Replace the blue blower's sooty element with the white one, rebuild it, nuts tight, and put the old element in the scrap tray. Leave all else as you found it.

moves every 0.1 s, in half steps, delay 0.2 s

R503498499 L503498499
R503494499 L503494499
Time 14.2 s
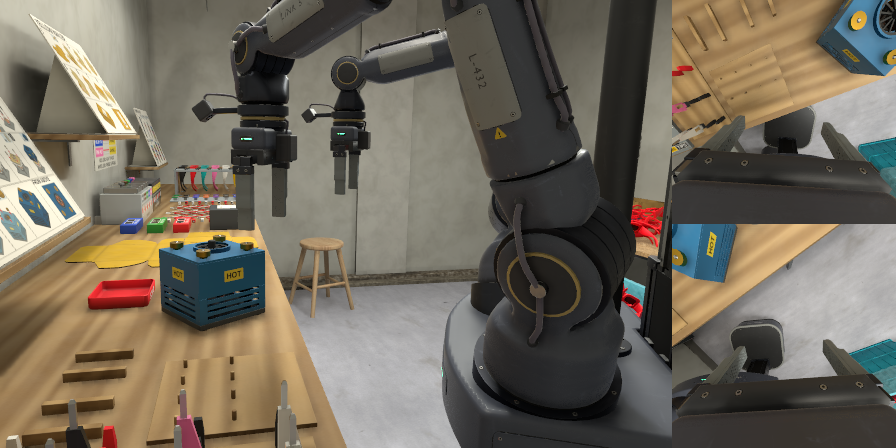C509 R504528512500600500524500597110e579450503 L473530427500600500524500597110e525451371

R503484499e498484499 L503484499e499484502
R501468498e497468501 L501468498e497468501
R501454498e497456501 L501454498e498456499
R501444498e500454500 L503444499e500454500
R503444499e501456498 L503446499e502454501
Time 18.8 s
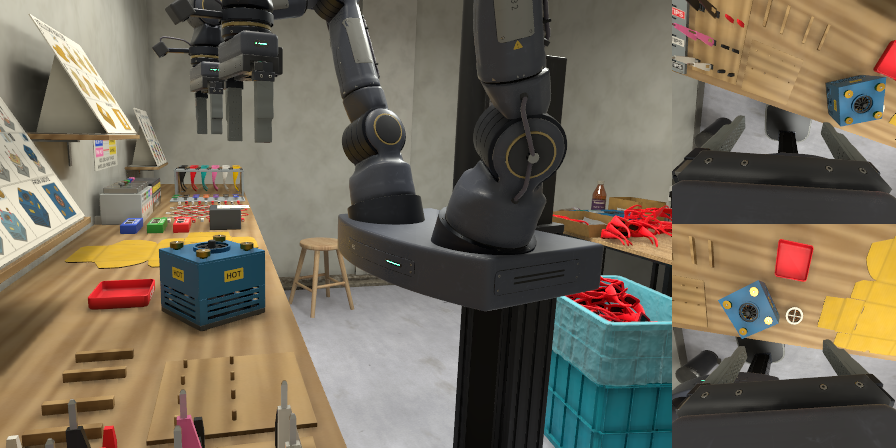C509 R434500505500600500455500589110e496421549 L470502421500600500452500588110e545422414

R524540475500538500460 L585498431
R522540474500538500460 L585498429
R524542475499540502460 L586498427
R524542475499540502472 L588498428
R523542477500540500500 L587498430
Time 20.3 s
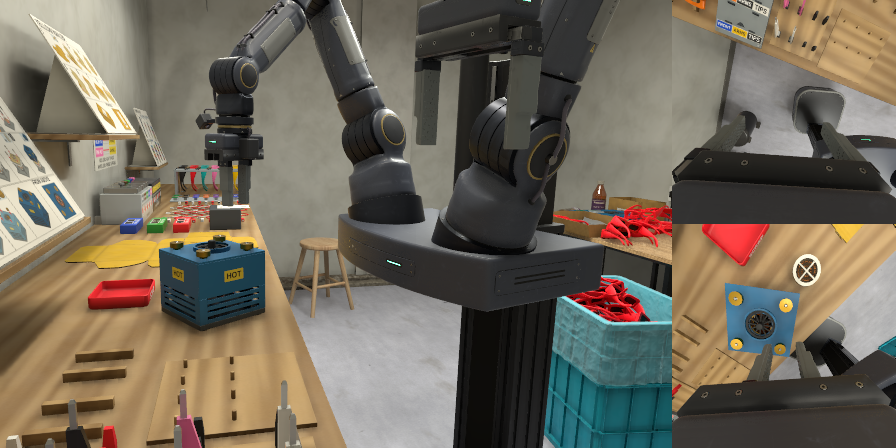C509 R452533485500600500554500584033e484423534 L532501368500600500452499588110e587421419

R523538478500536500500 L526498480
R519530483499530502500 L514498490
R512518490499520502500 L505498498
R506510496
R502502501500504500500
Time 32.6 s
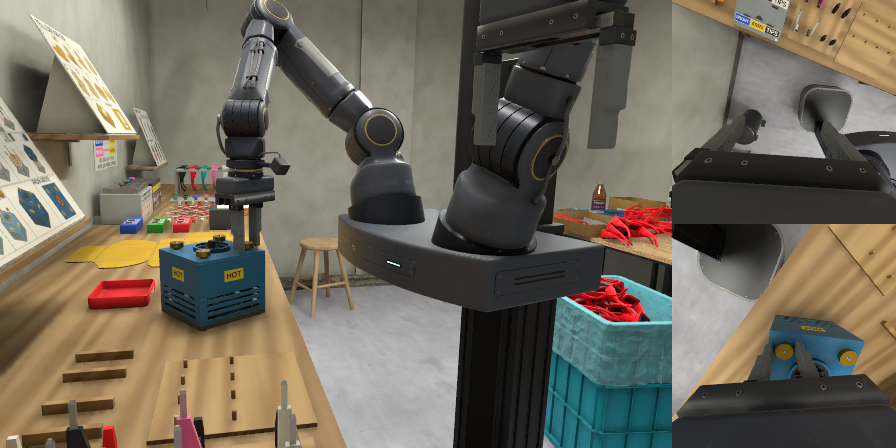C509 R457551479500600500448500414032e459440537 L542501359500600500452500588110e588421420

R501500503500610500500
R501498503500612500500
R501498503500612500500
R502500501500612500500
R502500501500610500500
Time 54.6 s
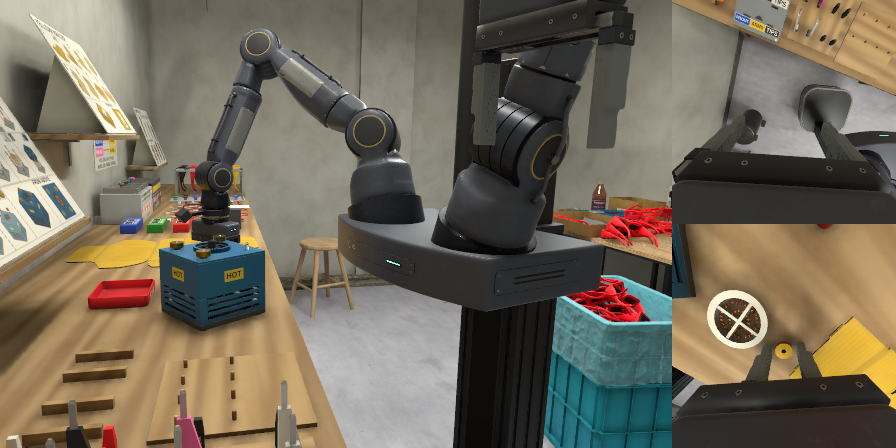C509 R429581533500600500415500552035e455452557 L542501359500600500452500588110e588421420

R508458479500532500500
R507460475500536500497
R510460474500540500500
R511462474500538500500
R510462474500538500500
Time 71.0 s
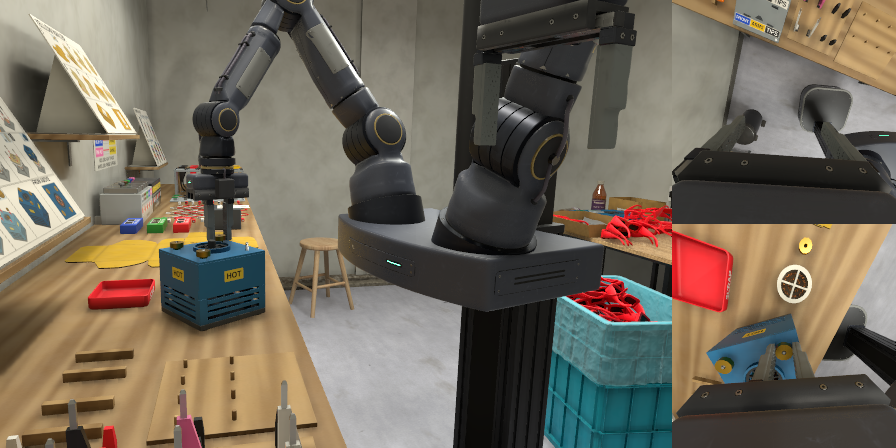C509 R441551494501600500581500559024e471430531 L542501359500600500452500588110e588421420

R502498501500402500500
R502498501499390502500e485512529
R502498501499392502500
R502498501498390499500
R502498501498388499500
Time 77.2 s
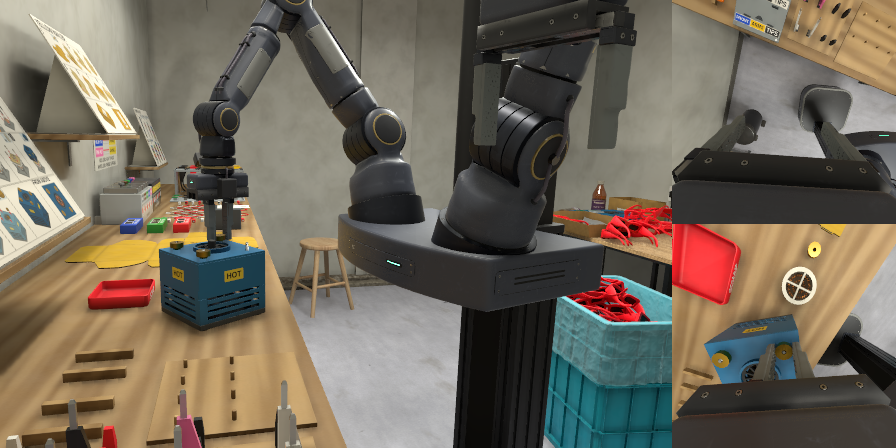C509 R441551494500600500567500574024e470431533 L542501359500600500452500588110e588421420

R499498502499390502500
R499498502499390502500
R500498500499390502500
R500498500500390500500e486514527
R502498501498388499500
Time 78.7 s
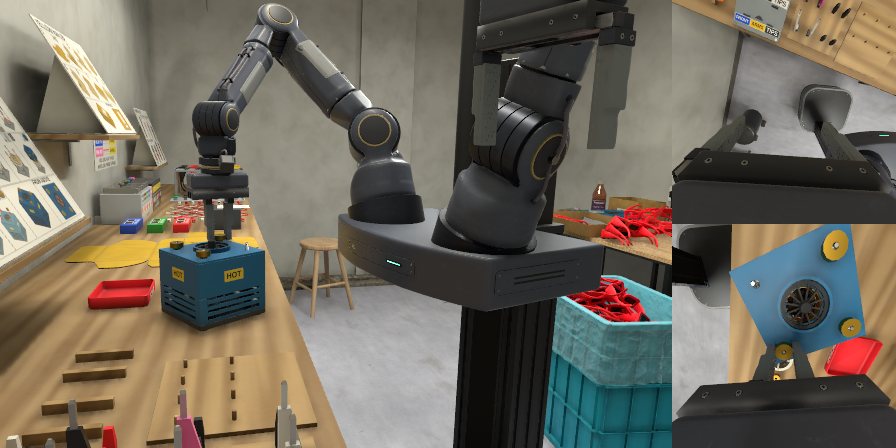C509 R441551494500600500419501442023e461441550 L542501359500600500452500588110e588421420

R501500503499410502510
R501500503499452502508
hold
hold
hold
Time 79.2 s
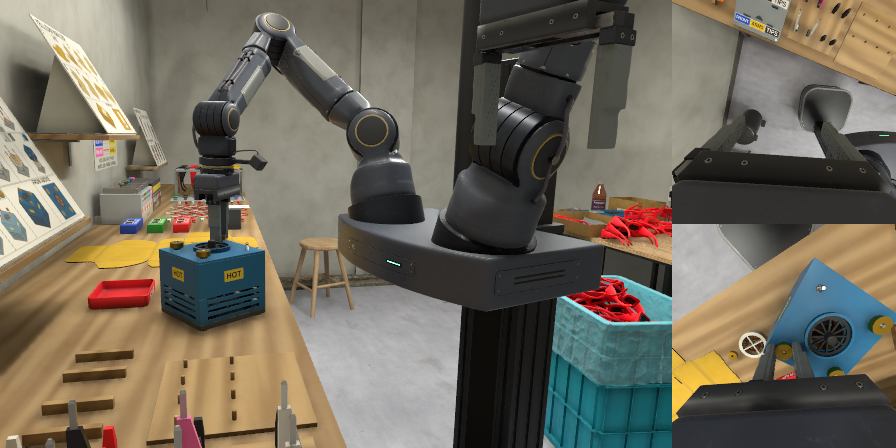C509 R441551494500600500483500401023e459445554 L542501359500600500452500588110e588421420

hold
R502498501500524500500
R502498501500564500500
R500498500500598500500e505488485
R500498500500610500500
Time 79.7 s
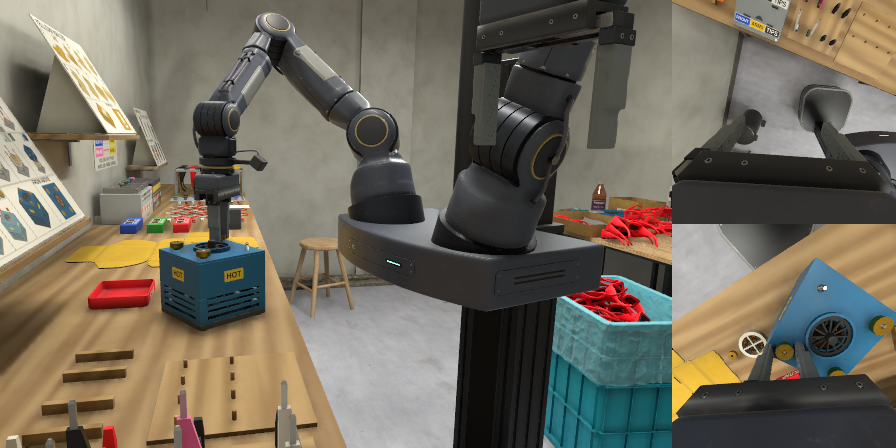C509 R441551495500600500479500402031e460444553 L542501359500600500452500588110e588421420

R502498501500612500500
R502498501500612500500
R502500501500612500500
R502500501500610500500
R502498501500610500500
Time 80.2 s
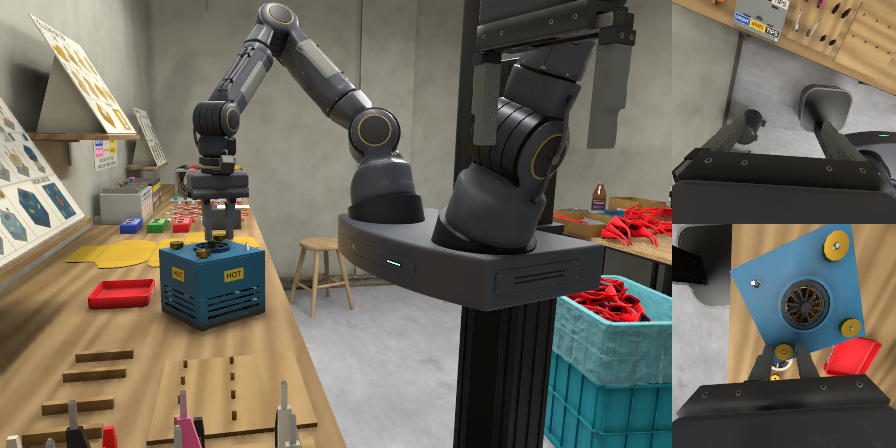C509 R441551494500600500409500458031e462440549 L542501359500600500452500588110e588421420

R502498501500612500500e508488484
R502498501500610500500
R501500503500612500500
R502498501500610500500
R502498501500612500500
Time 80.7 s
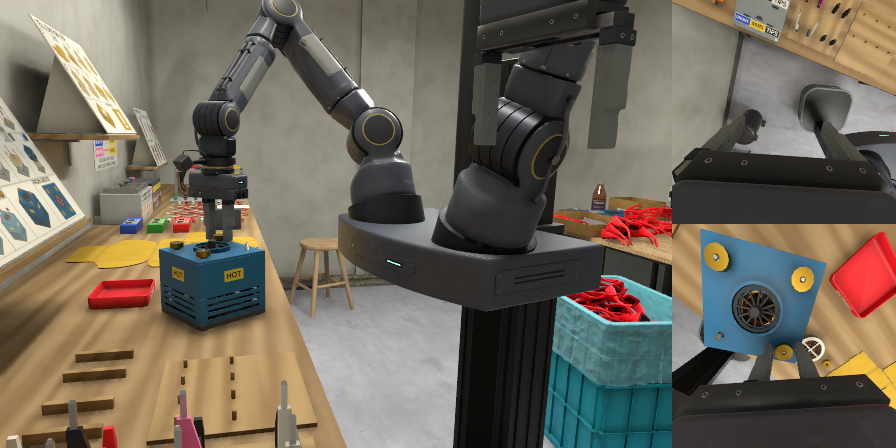C509 R441551494500600500414500552031e465436543 L542501359500600500452500588110e588421420

R502498501500610500500
R501500503500612500500
R501500503500612500500
R500498500500610500500
R502498501500612500500e509492482
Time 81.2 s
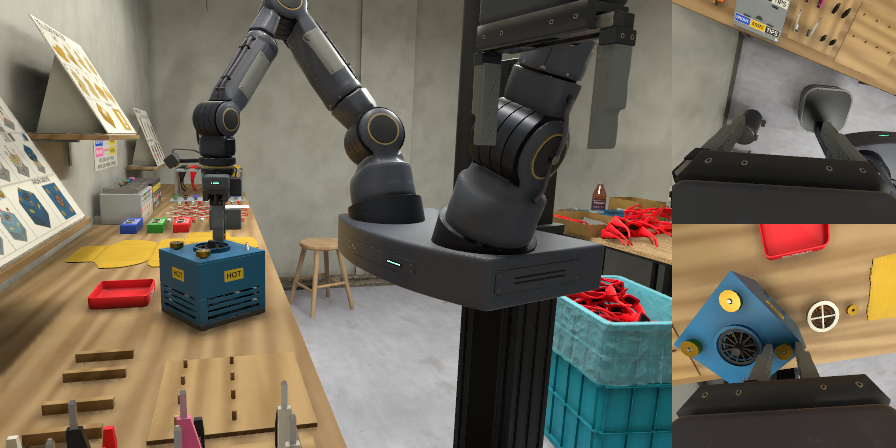C509 R441551494500600500496500600031e468433537 L542501359500600500452500588110e588421420

R502498501500612500500
R501500503500586500500
R500498500500546500500
R501498503
hold
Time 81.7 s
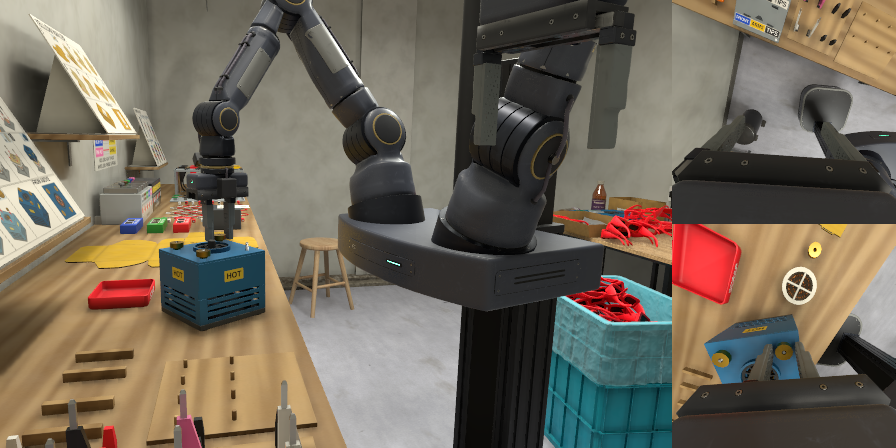C509 R441551494500600500577500564031e470430532 L542501359500600500452500588110e588421420

hold
hold
R502500501500500500479
hold
hold
hold
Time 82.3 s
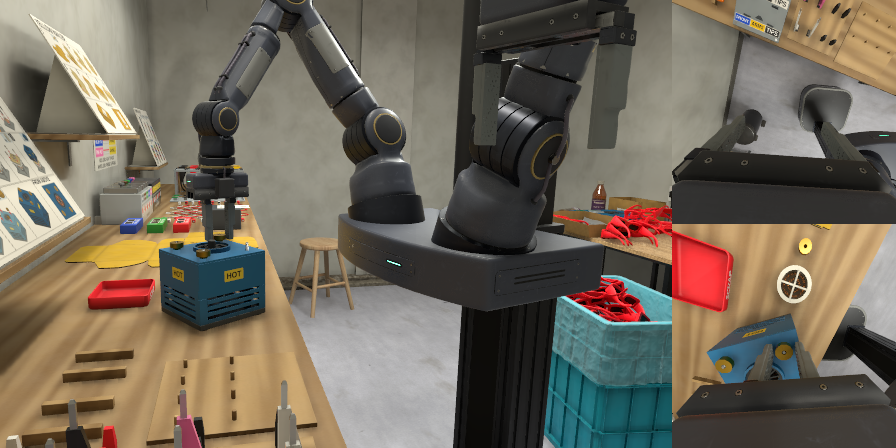C509 R441551494501600500581499559031e470430532 L542501359500600500452500588110e588421420

hold
hold
R502498501499476502500
R502498501497434501500
R502498501498402499500
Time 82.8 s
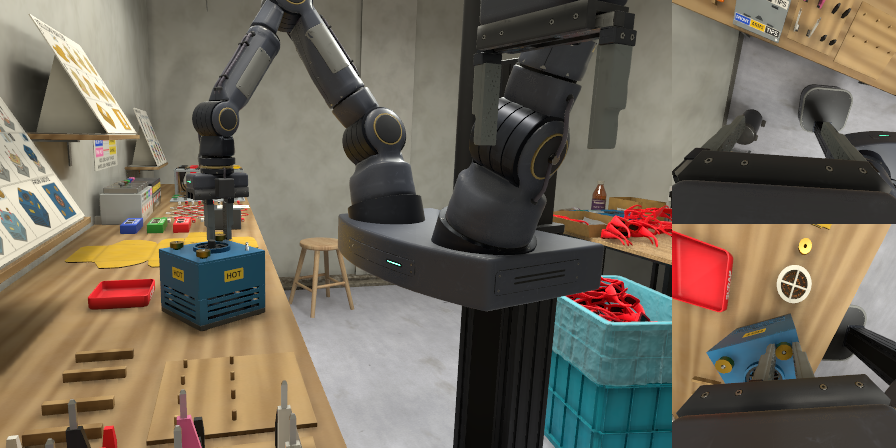C509 R441551494501600500580499560023e470430531 L542501359500600500452500588110e588421420

R502498501498390499500
R502498501499390502500
R502498501499390502500
R502498501498388499500e487514529
R502498501498388499500
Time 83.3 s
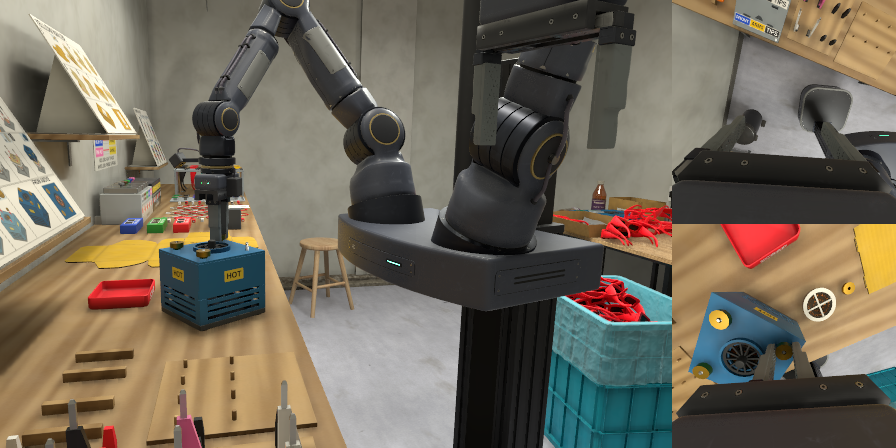C509 R441551494500600500507500600023e468432536 L542501359500600500452500588110e588421420

R501498503500388500500
R501498503500388500500
R501498503500390500500
R501498503500388500500
R501498503500390500500e486518527
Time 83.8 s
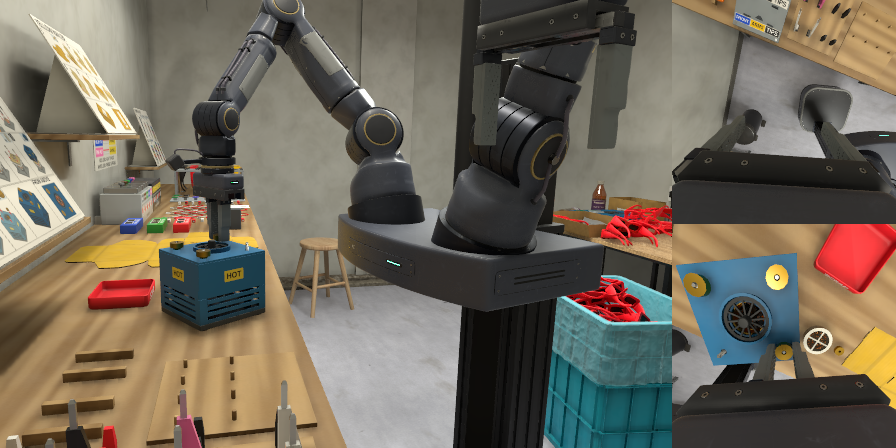C509 R441551494500600500427500568023e465435542 L542501359500600500452500588110e588421420

R501498503500390500500
R501498503498390499500
R501498503498390499500
R501498503500388500500
R501500503499390502500
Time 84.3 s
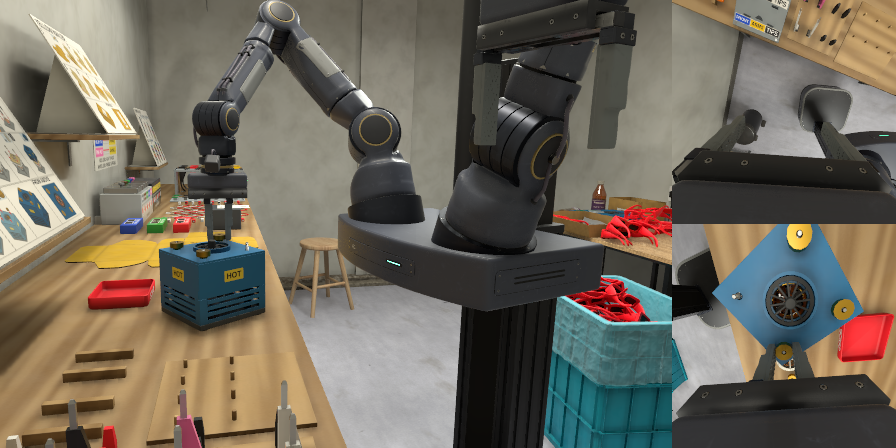C509 R441551494501600500406501467023e462439548 L542501359500600500452500588110e588421420

R501500503499390502500
R502500501500390500500e487524523
R502498501500412500500
R500494500500454500500
R502492501
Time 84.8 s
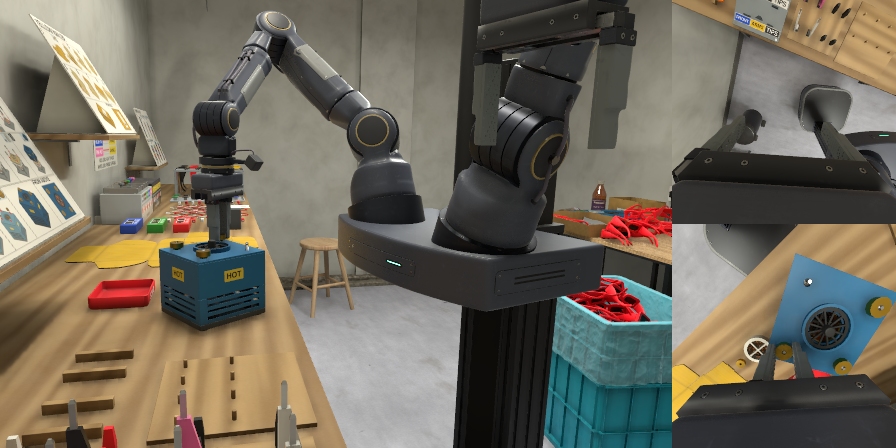C509 R441551494501600500474500403023e460444553 L542501359500600500452500588110e588421420

R502494501500498500500
hold
hold
R501478503
R501460504500502500500
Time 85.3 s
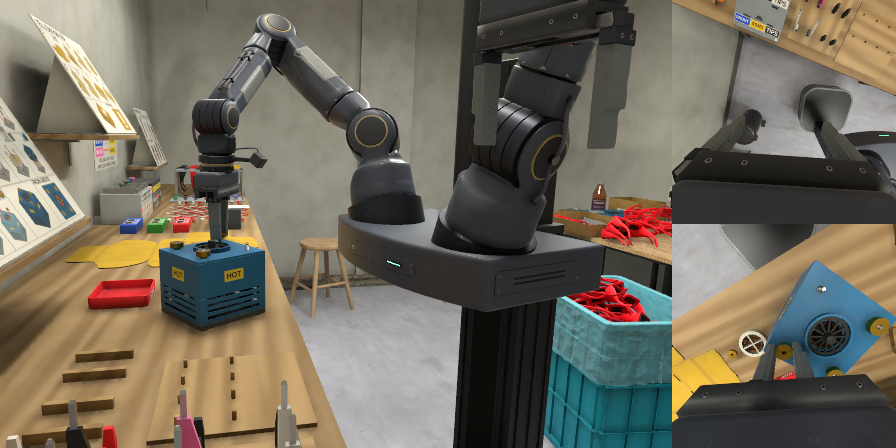C509 R441550494501600500485500401023e460445554 L542501359500600500452500588110e588421420

R500460511499512502500
R502476518500524500500
R502488524500532500500
R502494529500538500500
R502498529500540500500
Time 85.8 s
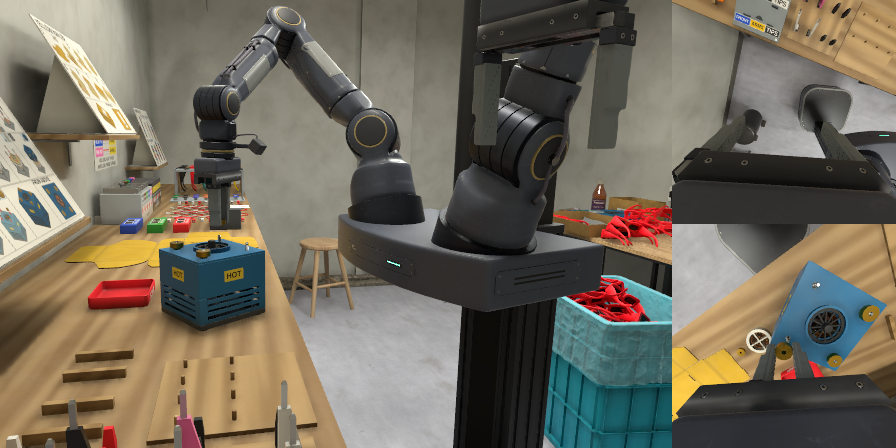C509 R441543497501600500474500403023e465441556 L542501359500600500452500588110e588421420

R502500529500540500500
R502504530500538500500
R502508529500538500500
R504514531500538500500
R502518530500538500500
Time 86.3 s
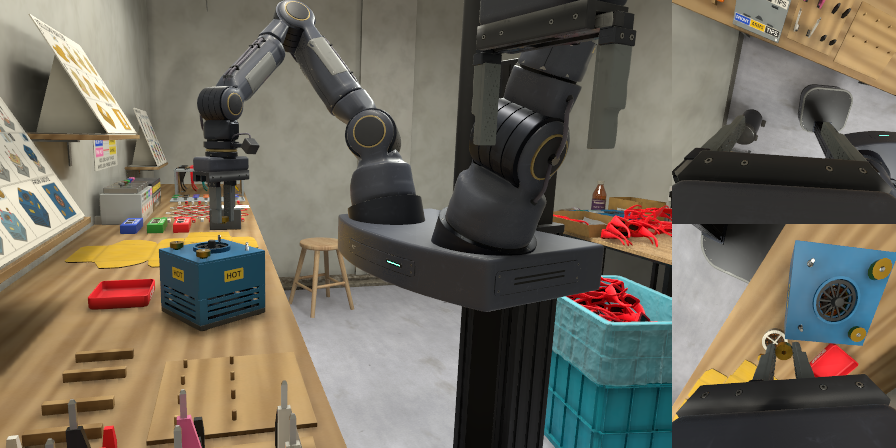C509 R441544504500600500443500418023e470437557 L542501359500600500452500588110e588421419

R501524532500538500500
R502526530500540500500
R504528531500540500500
R504528529502538501500
R502528529502538501500e491508507
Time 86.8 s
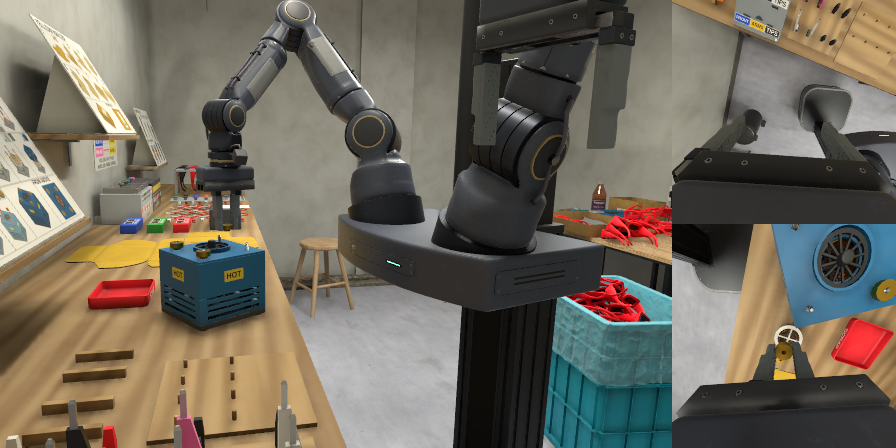C509 R441550512501600499418500443023e472436558 L542501359500600500452500588110e588421419

R502526529500538500500
R502526530500538500500
R502528530500540500500
R502528530500540500500
R502528530500538500500
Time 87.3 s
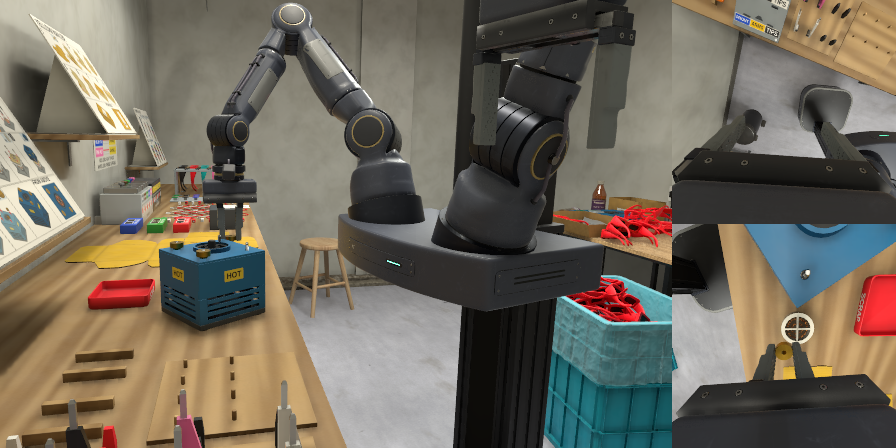C509 R441557519500600500404500474023e470438560 L542501359500600500452500588110e588421419

R502526529500538500500
R502528529500540500500
R504526529500538500500
R502526530502538501500
R502528530502538501500
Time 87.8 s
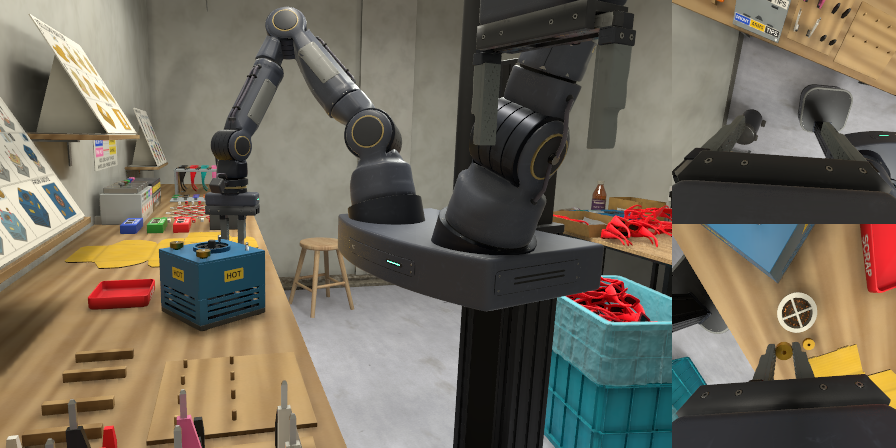C509 R441565526501600500400501509023e467440560 L542501359500600500452500588110e588421419

R502528529500538500500
R502528529500538500500
R503528527500538500500
R501530520500528500500
R502532513499518502500
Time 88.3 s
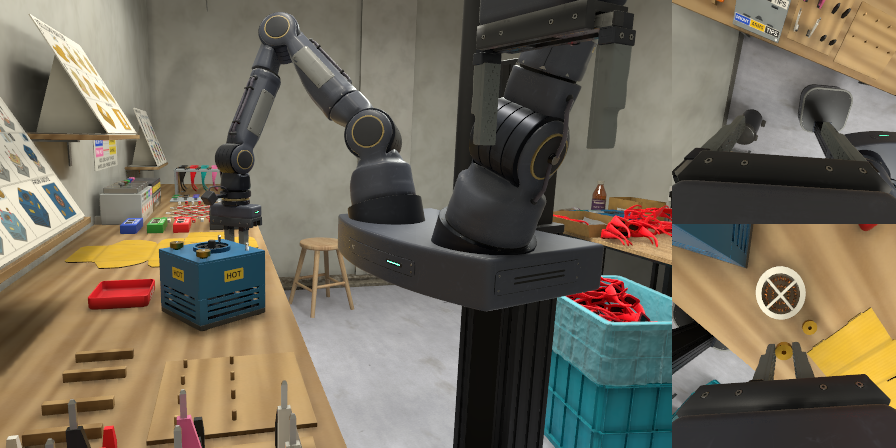C509 R441572534501600500409501542023e464443560 L542501359500600500452500588110e588421419

R502536507
R502534505
R501528503e478522496
R502518501e485516499
hold
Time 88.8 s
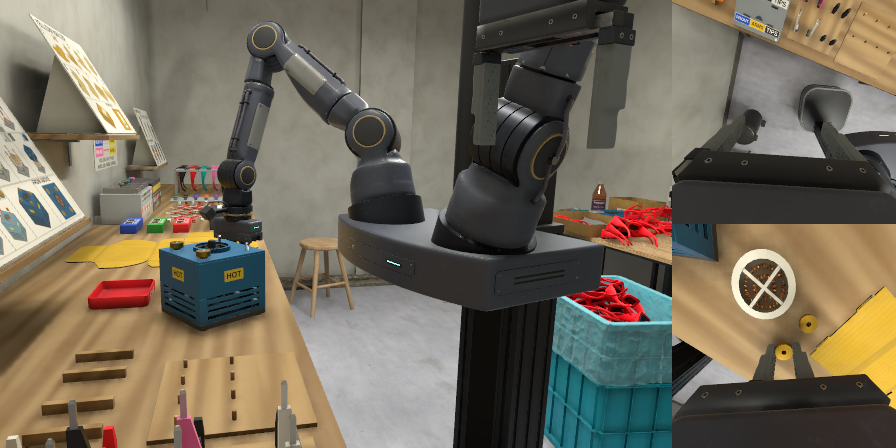C509 R441581536500600499414500552023e458448558 L542501359500600500452500588110e588421419

hold
hold
R502500501500500500512
hold
hold
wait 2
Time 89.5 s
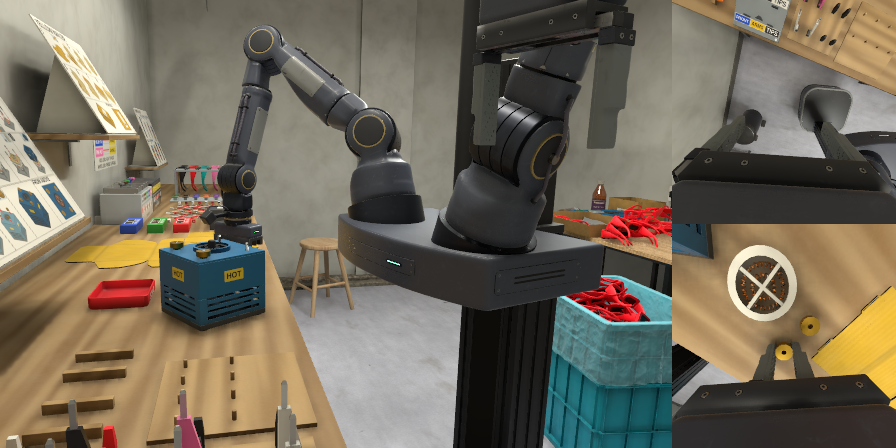C509 R441583536500600500414500552023e456450558 L542501359500600500452500588110e588421419

hold
R502494501
R502478501
R501460498500502500500
R499446491500510500500
R496440482500520500500
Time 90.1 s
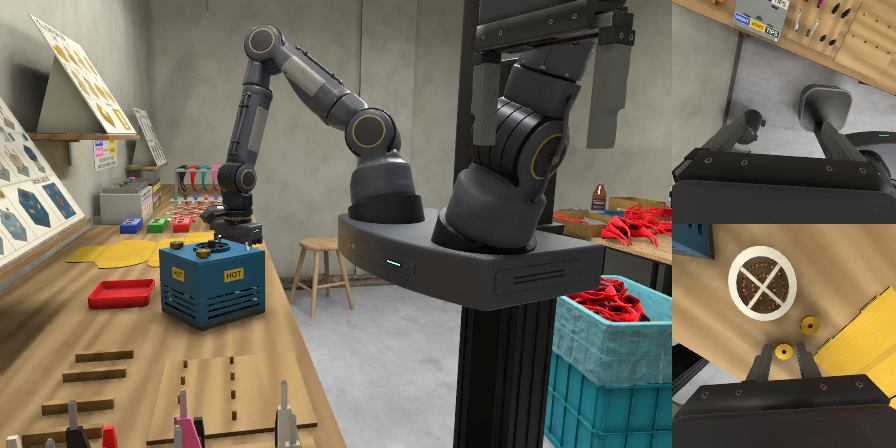C509 R441582536500600500414500552035e457449558 L542501359500600500452500588110e588421419

R492438469500530500500
R490440462500536500497
R489440460500538500500
R491440461500538500500
R491440461500540500500
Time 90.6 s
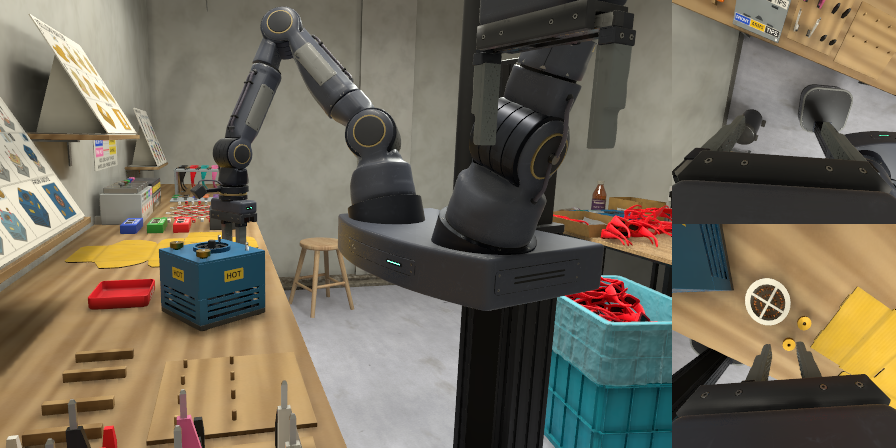C509 R439567530500600500426500567035e466440557 L542501359500600500452500588110e588421419

R489442460500540500500
R488446457498538499500
R489454455498538499500
R488464457500538500500
R491476461500536500500
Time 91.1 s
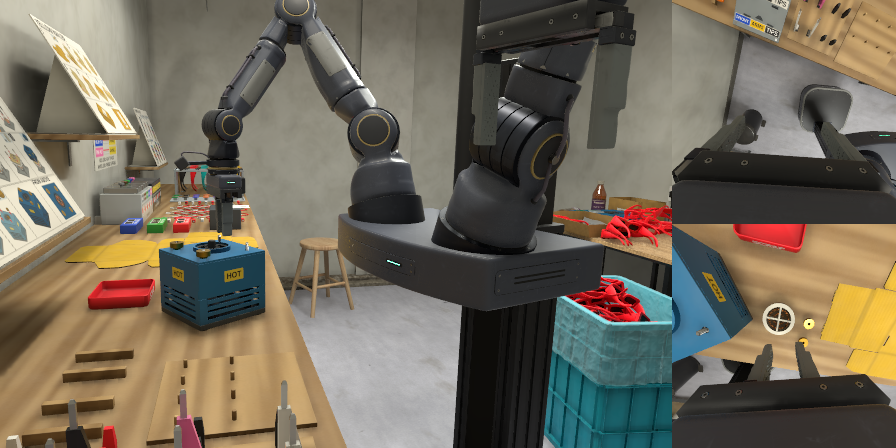C509 R437552520500600500453500589032e473432553 L542501359500600500452500588110e588421419

R491484465500538500500
R491488465500538500500
R491492465500538500500
R491494465500538500500e485508484
R490496462500540500500
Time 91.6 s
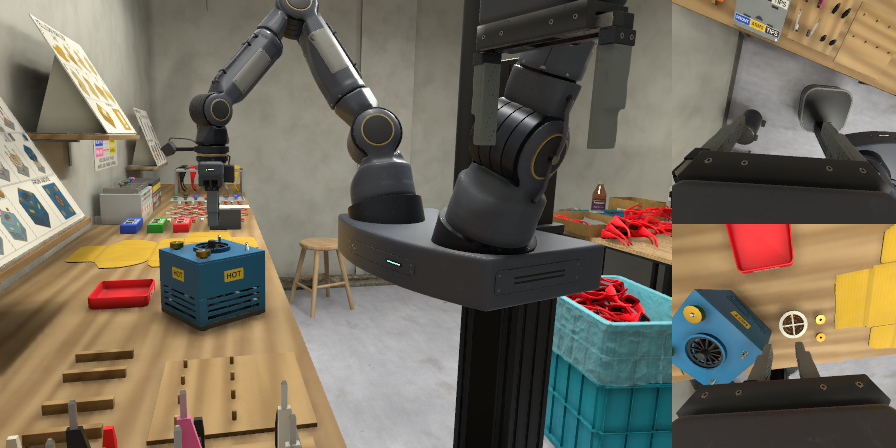C509 R434546509500600500486500599032e473431547 L542501359500600500452500588110e588421419

R490498462498540499500
R489498460498540499500
R491498461500538500500
R491498461500538500500
R489498460500540500500
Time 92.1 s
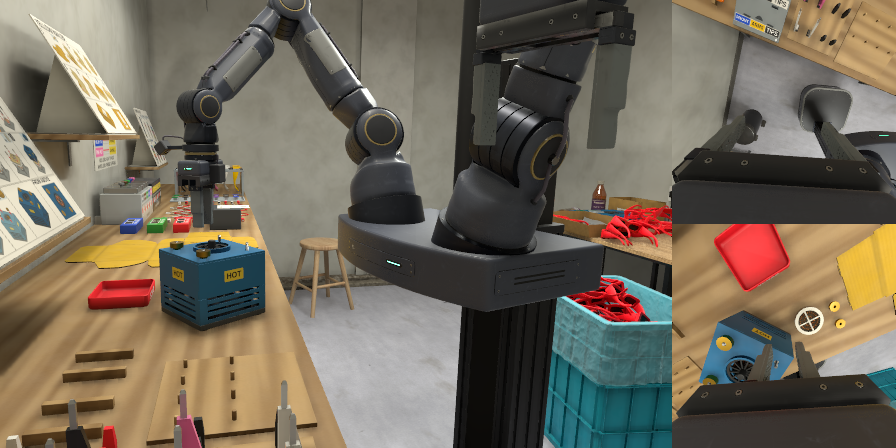C509 R431545499501600500521500598032e469433542 L542501359500600500452500588110e588421420

R488500462500540500500
R490500462499538502500
R491498461499538502500
R491498461500540500500
R489498460500540500500
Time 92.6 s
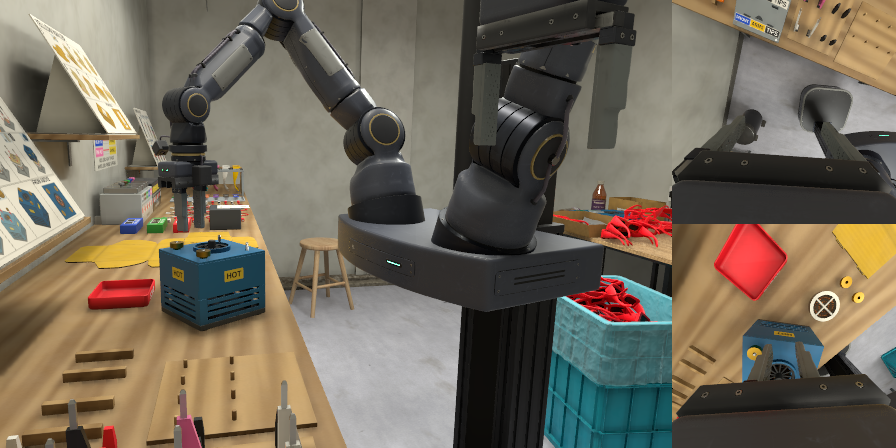C509 R428545489501600500553500585032e465434534 L542501359500600500452500588110e588421420

R490500462500538500500
R492498469500530500500
R494498481500520500500
R497498490499510502500
R501500498499504502500
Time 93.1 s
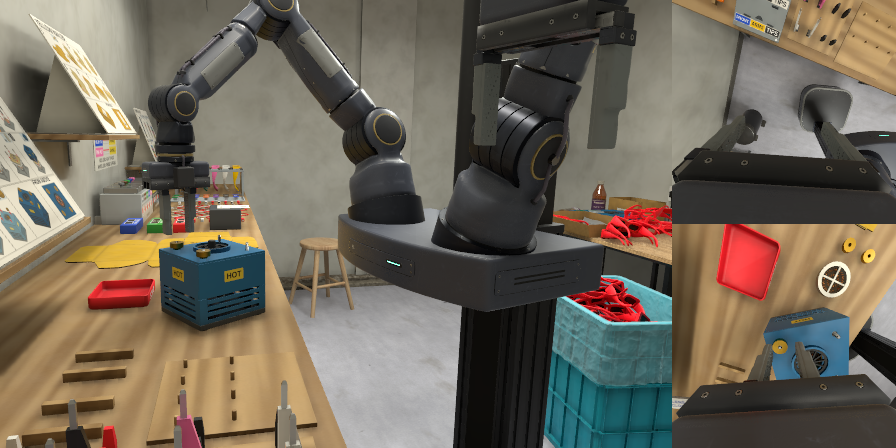C509 R425545479501600500578499563032e463436525 L542501359500600500452500588110e588421420

R502500501
hold
hold
hold
R501512503
R503522503
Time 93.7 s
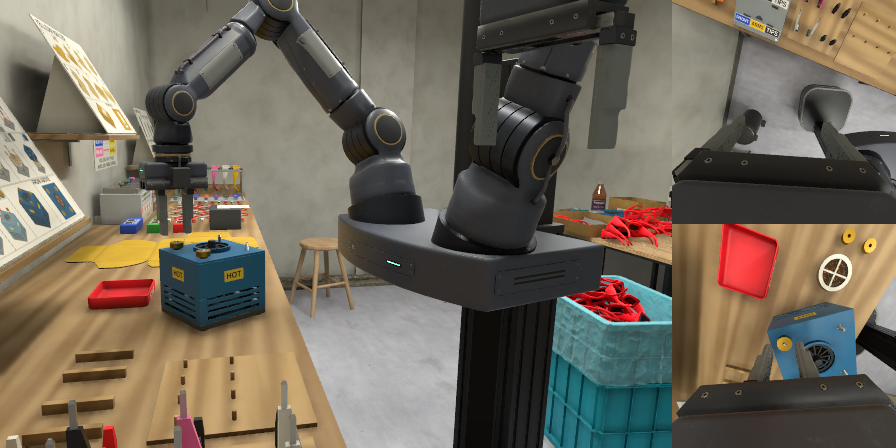C509 R425545478500600500581500559032e463436524 L542501359500600500452500588110e588421420

R503526503
R502522501
R500516500
R502512501
hold
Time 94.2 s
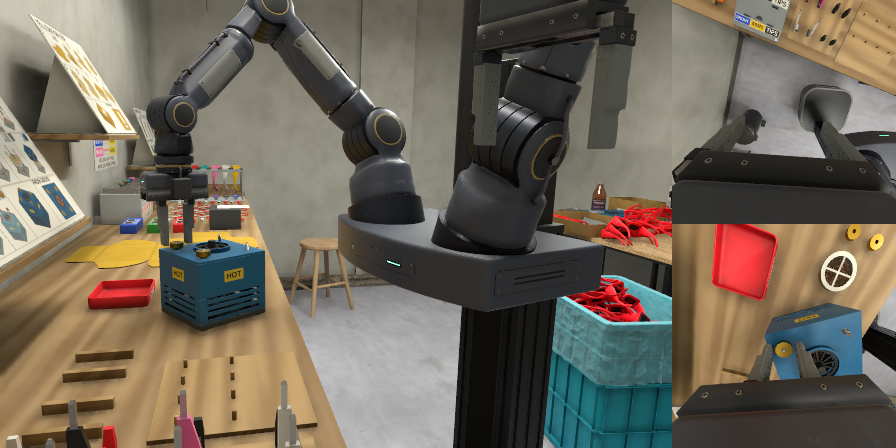C509 R425551478500600500581500559032e461438522 L542501359500600500452500588110e588421420

R501500503
hold
R499498502500500500478
hold
R502500501
hold
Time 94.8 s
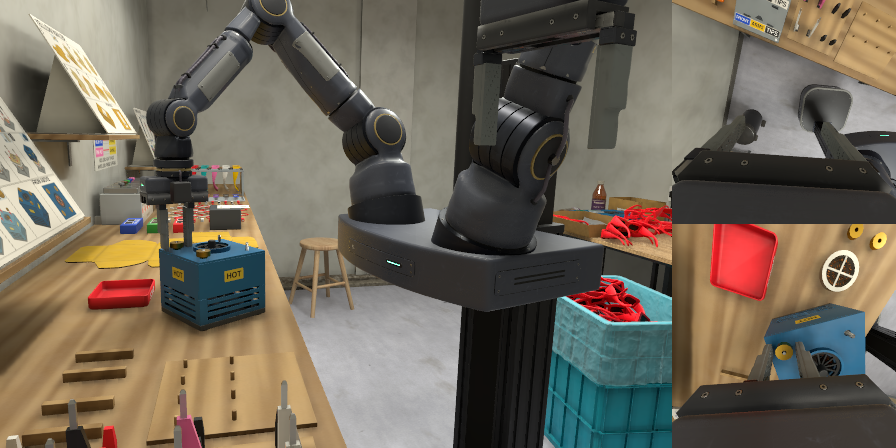C509 R425552478500600500581500559030e461439522 L542501359500600500452500588110e588421420

hold
hold
R502498501500478500500e491506512
R502498501498436499500
R502498501498402499500
R502500501500388500500
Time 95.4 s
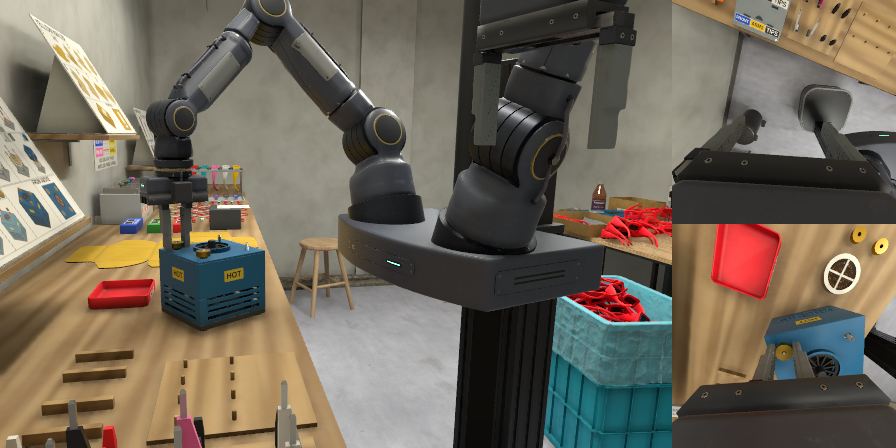C509 R425552478500600500574500567024e460439522 L542501359500600500452500588110e588421420

R502500501500390500500
R502500501500388500500
R502500501498388499500e483520530
R502500501498388499500
R502500501500388500500
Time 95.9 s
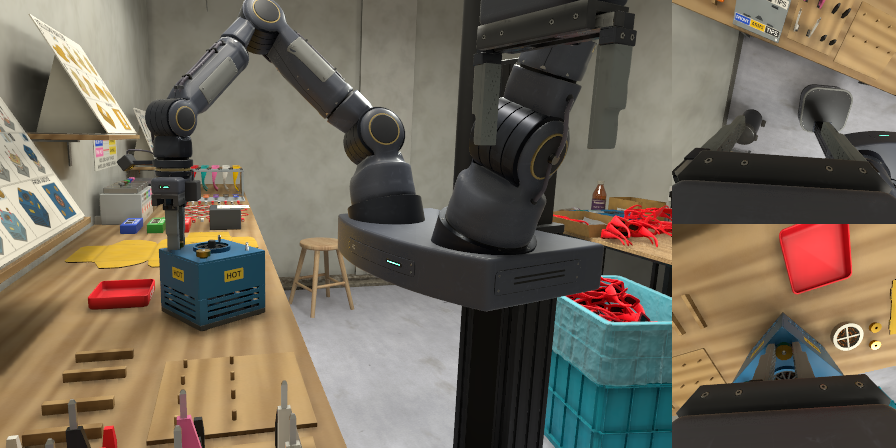C509 R425552478500600500487500599024e456442528 L542501359500600500452500588110e588421420

R501500503500388500500
R501500503498388499500
R501500503498386499500e483524528
R501500503500388500500
R501500503500388500500
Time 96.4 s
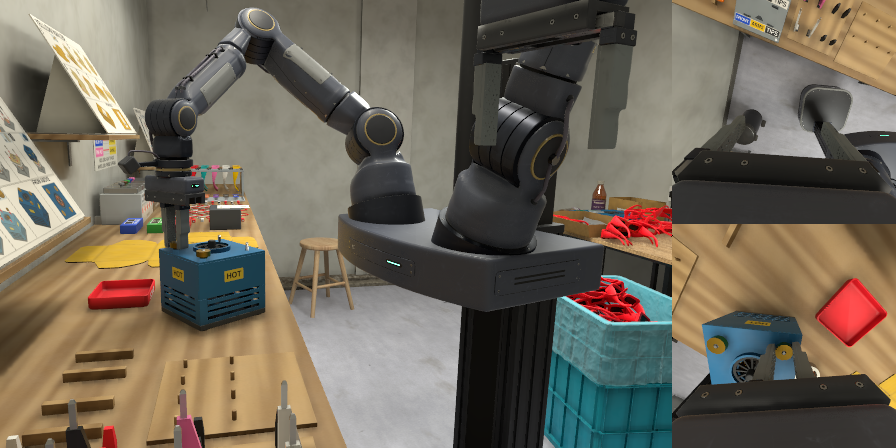C509 R425552477500600500411500545024e453447534 L542501359500600500452500588110e588421420

R501500503500390500500
R501500503500390500500e485526522
R501500503500386500500
R501500503500386500500
R499500502498388499500
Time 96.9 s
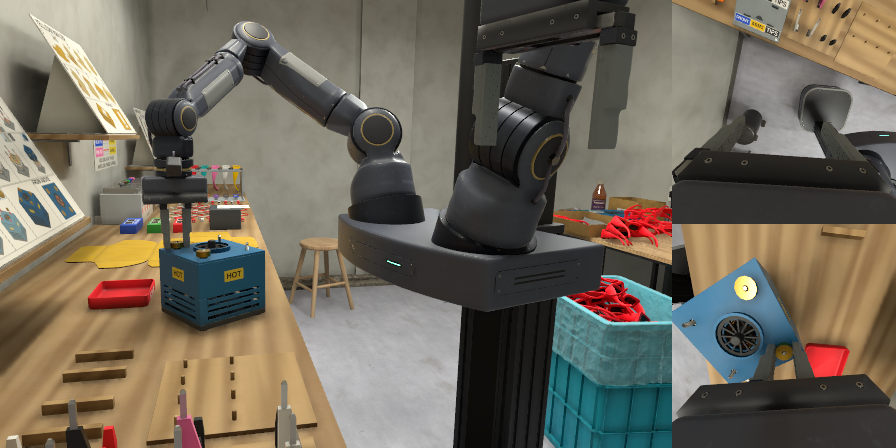C509 R425551477500600500413500450023e449452540 L542501359500600500452500588110e588421420

R499500502498390499500
R499500502499412502510e490522516
R499500502499452502508
hold
hold
